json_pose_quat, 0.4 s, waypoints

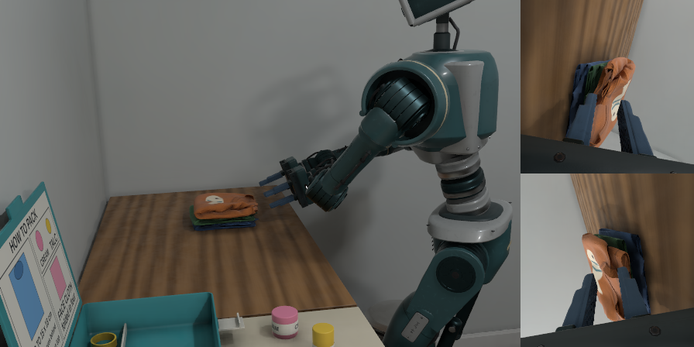R 575 -86 79, 73 59 -34, -27 -21 -94, 26. L 503 3 76, 74 59 -34, 27 21 94, 26. Base. Camera -339 1463 579, 50 -83 -24, -86 -51 -3
{"right": {"position": [0.575, -0.086, 0.079], "rotation": [0.519, -0.737, 0.358, -0.245], "gripper": 0.026}, "left": {"position": [0.503, 0.003, 0.076], "rotation": [0.248, 0.358, 0.736, 0.519], "gripper": 0.026}, "base": [0.000, 0.000, 0.000]}

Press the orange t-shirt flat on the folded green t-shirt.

{"right": {"position": [0.570, -0.090, 0.083], "rotation": [0.507, -0.745, 0.363, -0.237]}, "left": {"position": [0.498, -0.001, 0.080], "rotation": [0.243, 0.361, 0.744, 0.506]}}
